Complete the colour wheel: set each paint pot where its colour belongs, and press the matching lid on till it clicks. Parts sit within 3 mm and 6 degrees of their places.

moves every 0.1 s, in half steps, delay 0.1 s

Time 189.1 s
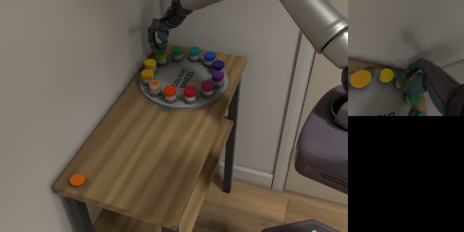C542 R479694558500600500428500570013t515533625i524561626m506560625r490540566l478539560e554595487

R464494379500496500500t500483499i500517499m500517500
R463498374500494500500t500481500i500519500m500519500
R463498374
R461498374500496500500
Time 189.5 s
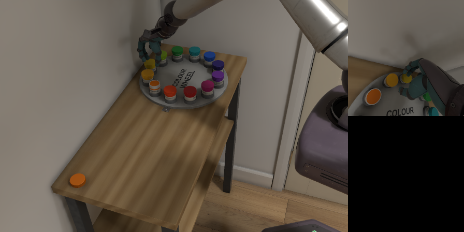C542 R472692537500600500427500568040t515520624i524575625m506575625r490540566l478539560e547585475

R461498374500496500500i500502500
R459500373500494500500
R459500375498494499500
R456500377498494499500
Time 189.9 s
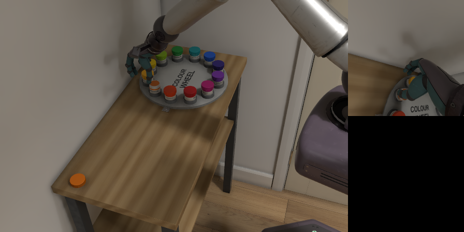C542 R464692511500600501424499566053t515513625i524581625m506581625r490540566l478539560e539579458

R456498378
R456498377500496500500
R454498378500494500500
R454498378500494500500
